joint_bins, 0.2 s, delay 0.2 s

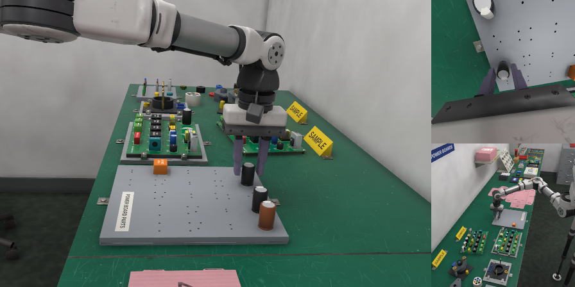R joints 54 100 -102 89 -80 79 -57, 793 -104 33, 0 0 -100, -100 1 0, 34. Torso joints 548. Base. Camera 620 -818 342, 14 93 -34, 99 -12 7

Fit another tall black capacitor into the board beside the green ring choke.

128 128 128 128 128 128 128 0 128 128 128 128
